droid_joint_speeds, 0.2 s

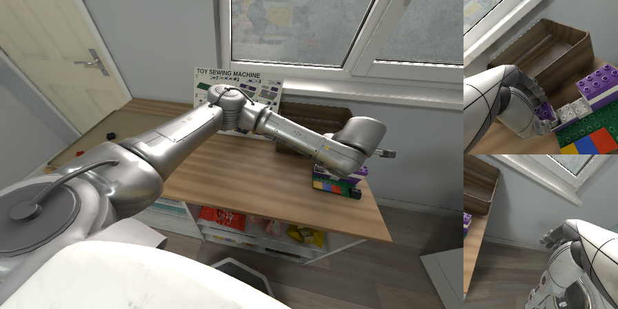R joints 36 125 -37 118 -84 48 -140, 463 -470 248, 0 0 -100, 97 -26 0, 104, tips 9 -10 133, 25 112 135, 7 113 135, -11 113 131. L joints 84 16 -81 101 47 -94 110, 609 -141 87, 0 -3 -100, -99 -14 0, 30, tips 15 -26 134, 26 -72 135, 8 -73 135, -11 -46 60. Torso joints 637. Base. Head 24 48. Camera 126 29 534, 61 27 -74, 41 -91 0

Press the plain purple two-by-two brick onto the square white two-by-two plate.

[0.00, 0.00, 0.00, 0.00, 0.00, 0.00, 0.00, 0.00, 0.000, 0.000, 0.000, 0.000, 0.000, 0.000, 0.000, 0.000, 0.000, 0.000, 0.000, 0.000, 0.07, 0.08, 0.13, 0.10, 0.11, -0.12, -0.03, 0.69, -0.005, 0.019, -0.001, 0.001, -0.018, 0.001, 0.000, -0.018, 0.002, 0.000, 0.000, 0.000, 0.000, 0.000, 0.000, 0.00, 0.00, 0.00]
